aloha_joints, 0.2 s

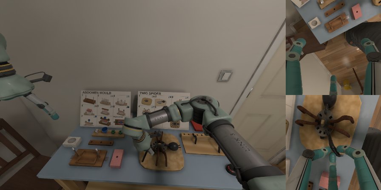R joints 92 6 -103 109 -139 117 84, 425 -19 111, 18 -27 -94, -92 30 -27, 11, tips 0 -14 146, 16 9 146, -8 3 146. L joints 147 66 -117 106 -116 140 -105, 368 400 396, 0 0 -100, 0 -100 0, 142, tips 0 82 147, 71 -41 147, -71 -41 147. Torso joints 370. Base. Camera 116 4 630, 87 1 -50, 1 -100 0
[2.567, 1.153, -2.047, 1.846, -2.023, 2.442, -1.830, 1.00, 0.000, 0.082, 0.147, 0.071, -0.041, 0.147, -0.071, -0.041, 0.147, 1.605, 0.109, -1.802, 1.897, -2.418, 2.034, 1.464, 0.08, 0.000, -0.014, 0.146, 0.016, 0.009, 0.146, -0.008, 0.003, 0.146, 0.370, 0.000, 0.000, 0.000]

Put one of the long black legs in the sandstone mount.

[2.567, 1.153, -2.047, 1.846, -2.023, 2.442, -1.830, 1.00, 0.000, 0.082, 0.147, 0.071, -0.041, 0.147, -0.071, -0.041, 0.147, 1.605, 0.107, -1.804, 1.891, -2.414, 2.035, 1.458, 0.00, 0.000, -0.013, 0.146, 0.012, 0.007, 0.145, -0.006, 0.003, 0.145, 0.370, 0.000, 0.000, 0.000]
